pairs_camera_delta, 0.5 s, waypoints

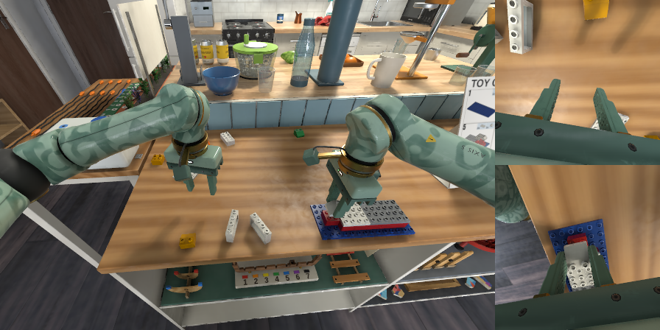R 201 92 446, -1 74 67, -7 -67 74, 30. L -114 56 486, 0 74 67, -98 -14 15, 48. Base. Head 10 42. Camera 435, 0 -74 -67

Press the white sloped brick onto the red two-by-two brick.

R: position x=+0 y=+12 z=+12 rotation rx=+0.4 ry=+0.9 rz=-0.9 grip=-30 | L: position x=+0 y=+0 z=+0 | base forward=+0 left=+0 turn_left=+0.0
